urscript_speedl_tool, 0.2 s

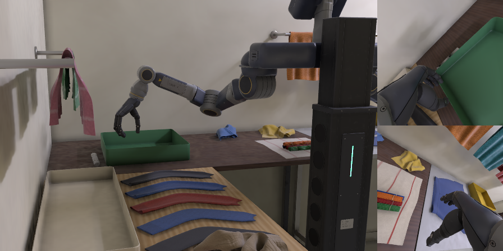R 704 294 1847, 0 100 0, 7 0 100, 96, tips 15 -12 123, 21 106 124, 4 106 125, -13 107 122, -28 104 102. L -229 338 1618, 22 98 3, 96 -22 15, 40, tips 15 -19 125, 21 -74 126, 4 -75 126, -13 -75 122, -28 -77 110. Base. Camera 468, 0 19 98, 100 0 0

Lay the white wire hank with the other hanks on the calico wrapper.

speedl(in_tool([0.000, 0.000, 0.000, 0.00, 0.00, 0.00]), a=5) # right
rq_move(0) # right
set_thumb([0.000, 0.000, 0.000]) # right
set_index([0.000, 0.000, 0.000]) # right
set_middle([0.000, 0.000, 0.000]) # right
set_ring([0.000, 0.000, 0.000]) # right
set_little([0.000, 0.000, 0.000]) # right
speedl(in_tool([-0.010, -0.049, -0.012, -0.03, 0.02, -0.12]), a=5) # left
rq_move(149) # left
set_thumb([0.000, 0.000, 0.000]) # left
set_index([0.000, 0.000, 0.000]) # left
set_middle([0.000, 0.000, 0.000]) # left
set_ring([0.000, 0.000, 0.000]) # left
set_little([0.000, 0.000, 0.000]) # left
set_base([0.000, 0.000, 0.00])
